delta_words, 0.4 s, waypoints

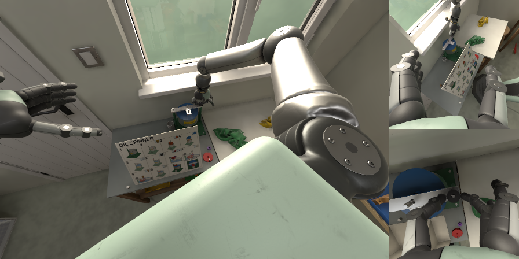R 44 622 619, 0 96 27, 99 -5 15, 29, tips 0 -25 144, 23 78 145, 0 21 147, -23 78 145. L -291 252 220, 53 58 61, 65 18 -74, 126, tips 0 76 145, 23 -74 147, 0 -74 147, -23 -74 147. Base. Camera 837, 0 84 55, 100 0 0

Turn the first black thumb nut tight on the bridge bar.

R right 2 down 3 away 2 ccw 21 open 2t500500501i500521488m500502500r500520487 L right 1 tipaway 0 B500500500
